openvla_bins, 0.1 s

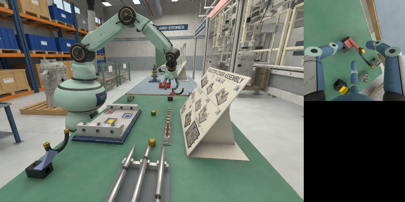R 137 -109 1065, 2 71 70, 88 -36 33, 59, tips 0 -38 147, 33 19 147, -33 19 147. Base. Camera 1120, -2 -96 -29

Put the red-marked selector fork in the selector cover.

130 130 135 128 130 129 107 128 128 128 128 128 128 128 128 128 128 128 128
